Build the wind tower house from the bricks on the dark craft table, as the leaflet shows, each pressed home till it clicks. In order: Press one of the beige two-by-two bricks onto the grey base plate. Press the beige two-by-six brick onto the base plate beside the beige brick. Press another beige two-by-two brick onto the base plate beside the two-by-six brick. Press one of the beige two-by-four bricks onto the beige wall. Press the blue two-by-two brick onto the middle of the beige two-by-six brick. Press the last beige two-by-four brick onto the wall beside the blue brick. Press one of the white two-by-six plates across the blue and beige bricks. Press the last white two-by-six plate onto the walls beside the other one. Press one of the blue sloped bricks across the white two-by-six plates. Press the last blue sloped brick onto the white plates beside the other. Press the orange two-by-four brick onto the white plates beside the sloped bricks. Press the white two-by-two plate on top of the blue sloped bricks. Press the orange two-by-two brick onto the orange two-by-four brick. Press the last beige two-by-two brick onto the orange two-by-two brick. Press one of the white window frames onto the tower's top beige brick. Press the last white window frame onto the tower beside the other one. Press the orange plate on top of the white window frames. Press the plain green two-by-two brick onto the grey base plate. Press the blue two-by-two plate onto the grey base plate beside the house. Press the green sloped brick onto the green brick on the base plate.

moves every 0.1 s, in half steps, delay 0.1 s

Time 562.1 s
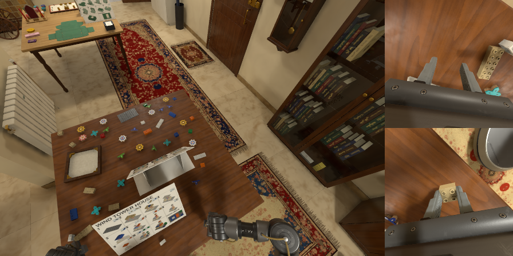C556 R540771261500600500487500401031e595680250 L376775229500600500435500576049e389686172

B514500504
B530500508
B543500511
B552501513
B554501514
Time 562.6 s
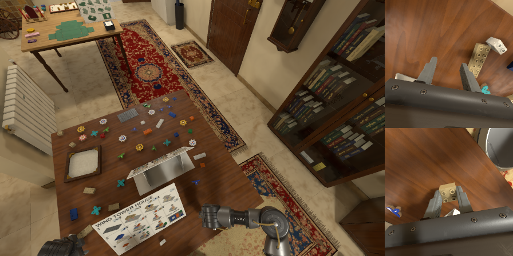C556 R531771274500600500490500401031e589680262 L368775238500600500433500574049e384686179

B550500513
B540500510
R502500496 B525500508
B510500504
hold
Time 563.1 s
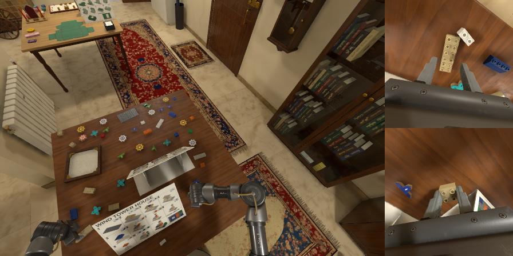C556 R518772295501600499494500400031e575680286 L357776252500600499430501571049e374686195

hold
hold
hold
hold
hold
